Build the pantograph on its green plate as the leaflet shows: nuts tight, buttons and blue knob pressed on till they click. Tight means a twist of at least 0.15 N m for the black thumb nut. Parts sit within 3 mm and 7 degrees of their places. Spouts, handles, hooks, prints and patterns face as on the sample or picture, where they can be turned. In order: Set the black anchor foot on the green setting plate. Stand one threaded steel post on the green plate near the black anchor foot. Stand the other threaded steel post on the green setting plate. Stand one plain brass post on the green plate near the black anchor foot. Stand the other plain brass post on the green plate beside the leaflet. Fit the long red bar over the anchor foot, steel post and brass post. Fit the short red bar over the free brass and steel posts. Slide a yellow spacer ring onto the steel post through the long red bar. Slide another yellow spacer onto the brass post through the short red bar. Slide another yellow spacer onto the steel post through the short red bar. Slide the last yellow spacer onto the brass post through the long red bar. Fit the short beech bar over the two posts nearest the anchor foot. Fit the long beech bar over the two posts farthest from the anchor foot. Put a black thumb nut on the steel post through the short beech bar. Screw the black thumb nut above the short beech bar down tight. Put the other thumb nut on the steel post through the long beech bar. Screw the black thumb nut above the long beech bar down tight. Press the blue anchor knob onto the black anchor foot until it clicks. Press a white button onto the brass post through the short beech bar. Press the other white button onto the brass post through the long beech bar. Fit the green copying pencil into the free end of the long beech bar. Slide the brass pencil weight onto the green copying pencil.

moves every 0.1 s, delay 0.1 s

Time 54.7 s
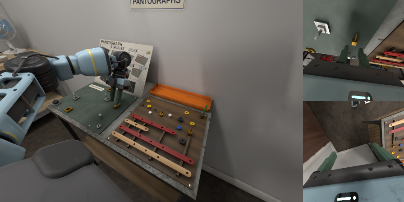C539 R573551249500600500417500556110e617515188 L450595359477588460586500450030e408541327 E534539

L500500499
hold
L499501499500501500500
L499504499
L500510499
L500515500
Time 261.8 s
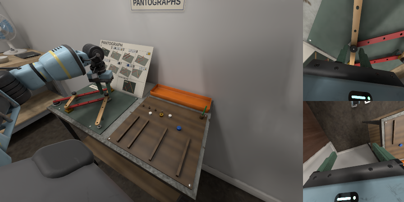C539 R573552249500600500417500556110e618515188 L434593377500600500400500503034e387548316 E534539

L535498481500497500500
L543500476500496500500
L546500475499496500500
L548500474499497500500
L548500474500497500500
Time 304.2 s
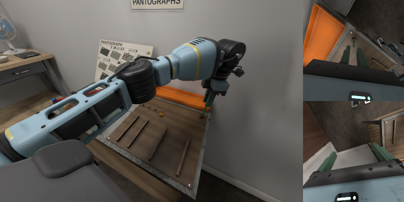C539 R573551249500600500417500556110e617515188 L560583342500600500491500400020e489540314 E534539

hold
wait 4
L500502500
L500505500
L499511500
L499517501
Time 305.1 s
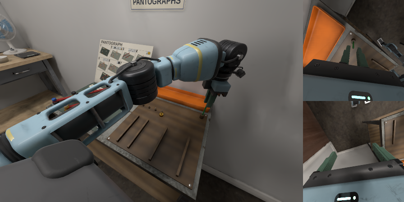C539 R573551249500600500417500556110e617515188 L561584342500600500491500400020e489540314 E534539

L499520501
L500518500
L500512499
L500506500
L500502500
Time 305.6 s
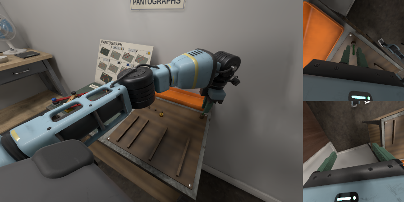C539 R573551249500600500417500556110e617515188 L560593342500600500491500400020e488545315 E534539

hold
hold
L500500500500500500480
hold
hold
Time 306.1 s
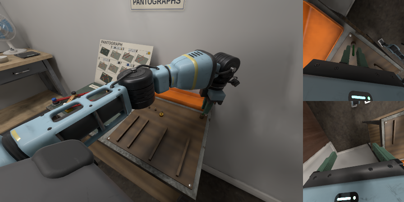C539 R573551249500600500417500556110e617515188 L560594342500600500491500400014e488545315 E534539

hold
hold
hold
L500496500
L500491500
L500480500
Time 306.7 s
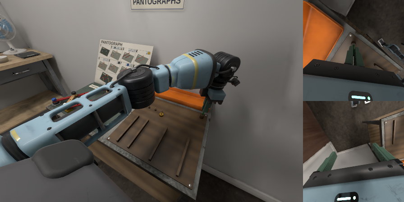C539 R573551249500600500417500556110e617515188 L560592342500600500491500400005e488545315 E534539

L499471500
L492471499
L483477498
L471487497
L460495496
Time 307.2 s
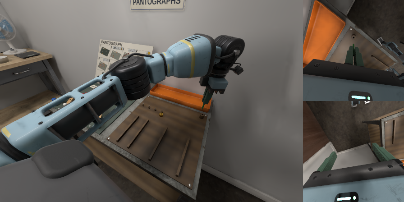C539 R573551249500600500417500556110e617515188 L555580341500600501491501400005e484539317 E534539

L451500494
L448500493
L446501493499500501500
L446501493
L446501493
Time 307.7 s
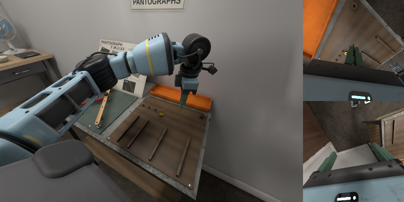C539 R573551249500600500417500556110e617515188 L528579338501600501491501400005e456541330 E534539

L446500493e447501504
L446500493
L445501493
L445502493
L446501494
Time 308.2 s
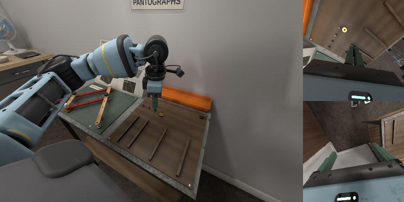C539 R573552249500600500417500556110e618515188 L499580335500600501491501400005e427543332 E534539

L446500494
L446500493
L445500493
L446500493
L447500493
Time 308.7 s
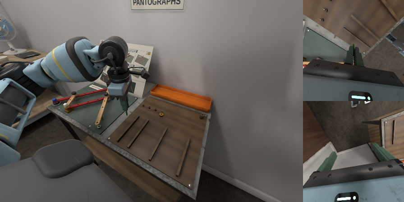C539 R573552249500600500417500556110e617515188 L469580331500600500491500400005e398545323 E534539

L448500494
L452500494
L459500495
L471502496
L482503498
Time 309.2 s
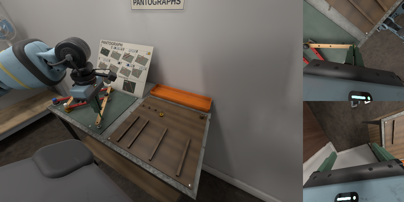C539 R573552249500600500417500556110e618515188 L444580328500600500491500400005e375545304 E534539

L490504499
L493503500
L496502500
hold
hold
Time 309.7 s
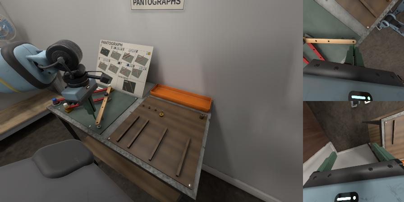C539 R573552249500600500417500556110e618515188 L439581327500600500491500400005e370545299 E534539

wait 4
L500501500500500499500
L500503500
L500505500500500498500
L500506500
L500506500
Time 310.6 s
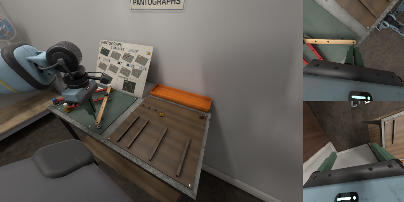C539 R573552249500600500417500556110e617515188 L439582327502600500491500400005e369545297 E534539

L500505500501500499500
L500504500
L500504500500500500500
L500505500
L500507500
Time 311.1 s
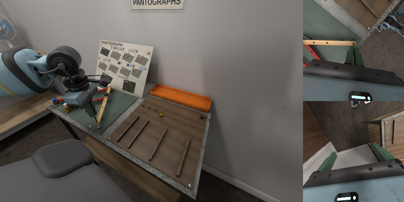C539 R573552249500600500417500556110e618515188 L439585327503600501491501400005e368545296 E534539

L500510500
L500511500
L500512500
L500512500
L500510500
